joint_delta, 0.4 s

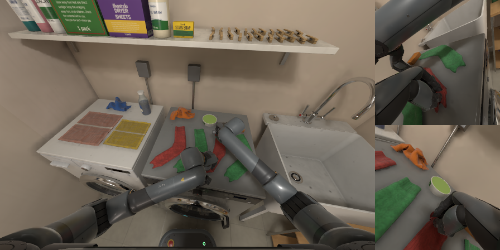R joints 21 30 -30 92 15 -63 37, 633 -195 868, 1 1 -100, 100 2 1, 0, tips 17 45 120, 24 57 125, 6 56 124, -13 52 121. L joints 21 19 -62 111 13 -67 23, 417 -107 868, 0 0 -100, -63 77 0, 0, tips 18 -46 120, 25 -60 125, 6 -56 124, -13 -52 121. Torso joints 721. Base. Head 0 46. Camera 130 0 1477, 70 0 -72, 0 -100 0

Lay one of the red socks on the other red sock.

R506506508520509475497501t504523488i498482492m500491496r500500500 L508499507520509473501500t503477488i498522491m500509496r500501500 B500500500
